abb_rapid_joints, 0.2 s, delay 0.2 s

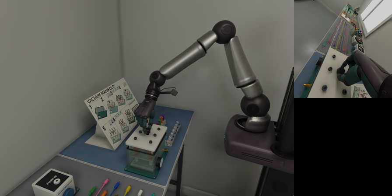R joints 7 30 33 100 27 40 -84, 472 256 173, 0 0 -100, 9 100 0, 11, tips 16 28 124, 16 63 126, 7 45 62, -10 43 56, -22 41 51. Torso joints 721. Base. Camera 112 912 643, 44 -81 -39, -88 -48 -1
MoveAbsJ [7.0,30.4,33.4,99.9,27.0,40.0,-83.7], vmax, fine, tool0;
g_MoveTo 10.7;
Set_thumb [15.9,28.3,124.2];
Set_index [15.9,62.7,125.6];
Set_middle [6.6,45.2,62.2];
Set_ring [-10.0,43.4,55.6];
Set_little [-21.8,41.3,50.7];
Set_torso [721.0];
Set_base [0.0,0.0,0.0];

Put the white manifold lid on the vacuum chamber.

MoveAbsJ [7.0,32.7,33.6,101.0,27.0,37.1,-85.3], vmax, fine, tool0;
g_MoveTo 0.0;
Set_thumb [18.0,46.1,118.5];
Set_index [18.3,45.6,119.8];
Set_middle [6.6,45.2,62.1];
Set_ring [-10.1,43.7,55.4];
Set_little [-21.4,41.3,50.7];
Set_base [-0.1,0.0,0.0];
